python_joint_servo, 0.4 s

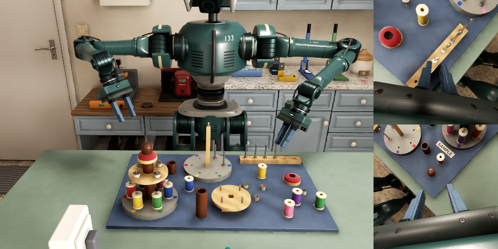R joints 116 91 -114 124 -78 66 -25, 382 -313 190, 27 39 -88, 82 -57 -1, 45. L joints 95 80 -116 126 -94 43 -17, 380 242 86, 25 -44 -87, -87 -50 0, 18. Torso joints 471. Base. Camera 1435 -66 643, -91 -3 -42, -3 100 -1
right.servo_j([2.018, 1.595, -1.986, 2.161, -1.358, 1.151, -0.431])
right.gripper.move(0.045)
left.servo_j([1.650, 1.389, -2.029, 2.198, -1.632, 0.749, -0.298])
left.gripper.move(0.018)
torso.move(0.471)
base.move(0.000, 0.000, 0.000)

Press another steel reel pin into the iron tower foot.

right.servo_j([2.018, 1.595, -1.985, 2.161, -1.357, 1.152, -0.430])
left.servo_j([1.592, 1.315, -2.044, 2.158, -1.700, 0.681, -0.238])
